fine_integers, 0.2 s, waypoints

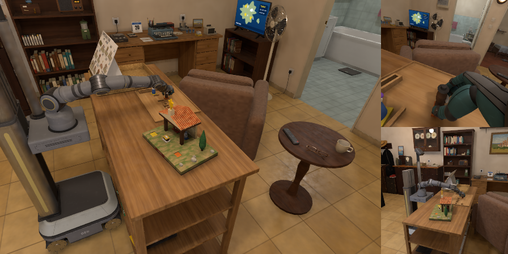R 692 51 43, 0 55 -84, 100 0 0, 24, tips 13 22 105, 17 58 105, 4 58 105. Base. Camera 187 -1235 752, 39 72 -58, 89 -45 4
69170,5051,4291,-18961,-18894,-5664,2362,1272,2162,10468,1749,5791,10543,376,5777,10512,0,0,0

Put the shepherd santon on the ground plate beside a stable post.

69148,5032,4308,-18961,-18894,-5665,1484,1272,2662,10468,1749,5291,10543,376,5277,10512,4,1,0
